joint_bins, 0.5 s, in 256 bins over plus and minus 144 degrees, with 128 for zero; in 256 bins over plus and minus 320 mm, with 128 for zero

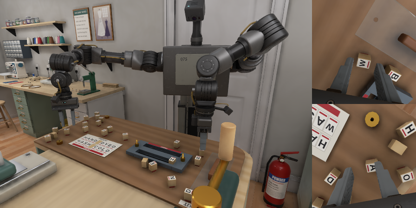R joints 128 76 -133 94 -77 9 -98, 432 -593 72, 9 5 -99, 41 -91 -1, 36. L joints 112 0 -123 93 -56 21 91, 518 33 64, 0 0 -100, 100 -3 0, 36. Torso joints 722. Base. Camera 1190 -14 433, -93 -18 -30, -19 98 -2

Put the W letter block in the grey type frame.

127 129 128 126 128 128 127 84 128 128 128 128 128 128 128 83 128 128 128 128
